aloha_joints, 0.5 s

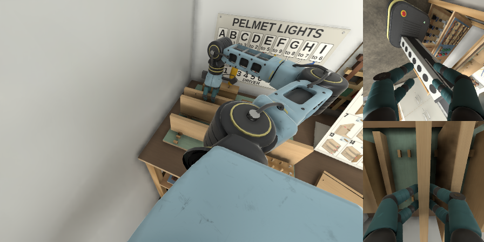R joints 98 126 -98 107 -94 90 67, 213 -596 123, 0 2 -100, -6 100 2, 10, tips 19 -13 129, 19 14 131, -19 13 130, -19 -13 130. L joints 90 129 -129 131 -74 79 -79, 115 301 40, -28 -65 -71, 39 -75 54, 37, tips 19 27 131, 19 -26 131, -19 -27 131, -19 26 131. Torso joints 682. Base. Head -62 50. Camera 86 -69 578, 30 -57 -77, -88 -47 0
[1.575, 2.247, -2.256, 2.286, -1.288, 1.386, -1.377, 0.33, 0.019, 0.027, 0.131, 0.019, -0.026, 0.131, -0.019, -0.027, 0.131, -0.019, 0.026, 0.131, 1.711, 2.193, -1.713, 1.859, -1.640, 1.575, 1.178, 0.09, 0.019, -0.013, 0.129, 0.019, 0.014, 0.131, -0.019, 0.013, 0.130, -0.019, -0.013, 0.130, 0.682, 0.000, 0.000, 0.000, -1.083, 0.873]

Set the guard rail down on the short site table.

[1.575, 2.247, -2.257, 2.285, -1.288, 1.386, -1.377, 0.33, 0.019, 0.026, 0.131, 0.019, -0.026, 0.131, -0.019, -0.026, 0.131, -0.019, 0.026, 0.131, 1.707, 2.195, -1.726, 1.860, -1.643, 1.559, 1.178, 0.00, 0.019, 0.021, 0.105, 0.019, -0.035, 0.080, -0.019, -0.035, 0.081, -0.019, 0.035, 0.082, 0.682, 0.000, 0.000, 0.000, -1.082, 0.873]
